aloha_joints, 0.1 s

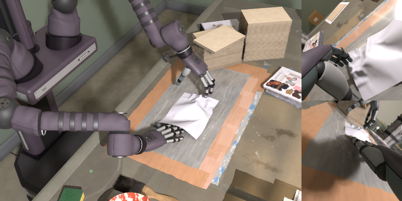R joints 47 84 69 79 -53 46 -60, 696 -143 757, 8 25 -97, 29 92 26, 31, tips 61 118 83, 27 159 109, 4 171 116, -18 161 111, -41 133 100. L joints -17 48 -18 100 -73 8 71, 708 146 854, -9 1 -100, -99 4 9, 112, tips 15 22 138, 21 -105 140, 4 -105 140, -12 -106 136, -27 -104 122. Torso joints 529. Camera 1140 -851 1748, -40 63 -66, 87 49 -6
[-0.294, 0.841, -0.306, 1.753, -1.272, 0.138, 1.241, 0.98, 0.015, 0.022, 0.138, 0.021, -0.105, 0.140, 0.004, -0.105, 0.140, -0.012, -0.106, 0.136, -0.027, -0.104, 0.122, 0.813, 1.461, 1.206, 1.376, -0.927, 0.802, -1.056, 0.28, 0.061, 0.118, 0.083, 0.027, 0.159, 0.109, 0.004, 0.171, 0.116, -0.018, 0.161, 0.111, -0.041, 0.133, 0.100, 0.529]

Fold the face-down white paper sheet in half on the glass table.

[-0.498, 0.876, -0.586, 1.850, -1.245, -0.049, 1.331, 0.98, 0.015, 0.022, 0.138, 0.021, -0.104, 0.140, 0.004, -0.105, 0.140, -0.012, -0.106, 0.136, -0.028, -0.108, 0.119, 0.813, 1.461, 1.207, 1.376, -0.927, 0.802, -1.056, 0.27, 0.061, 0.118, 0.083, 0.028, 0.159, 0.110, 0.004, 0.171, 0.116, -0.018, 0.162, 0.111, -0.042, 0.136, 0.096, 0.529]
